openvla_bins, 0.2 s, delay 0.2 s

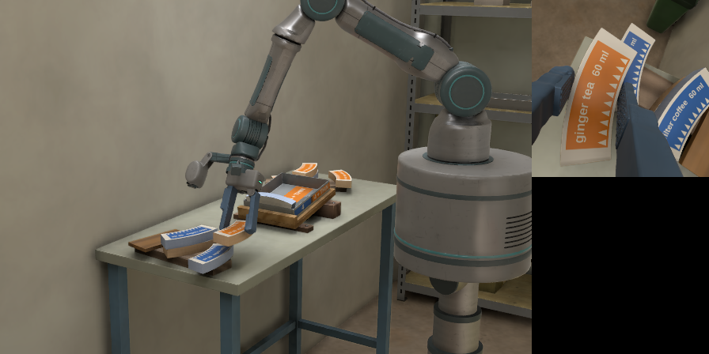R -96 123 1953, -22 95 -24, -91 -12 40, 53. Camera 704, 1 -97 -25

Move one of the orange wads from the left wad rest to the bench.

162 134 157 130 136 130 123
